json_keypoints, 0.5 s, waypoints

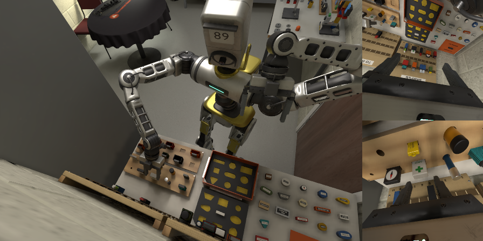R 548 -72 96, 47 16 -87, -32 95 0, 56. L 197 227 467, 49 21 -85, -40 92 0, 110. Base. Camera 565 285 969, -33 -43 -84, -64 76 -13
{"right": {"points": [491.4, -91.2, 199.8, 560.3, -108.2, 95.8, 535.7, -36.1, 95.6]}, "left": {"points": [138.6, 201.1, 568.2, 171.3, 286.3, 466.8, 223.3, 167.2, 466.7]}, "base": [0.0, 0.0, 0.000]}

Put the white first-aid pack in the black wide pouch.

{"right": {"points": [481.9, -95.8, 172.6, 551.0, -113.2, 68.8, 526.9, -40.9, 68.6]}, "left": {"points": [139.0, 201.2, 567.8, 171.7, 286.5, 466.4, 223.7, 167.3, 466.3]}}
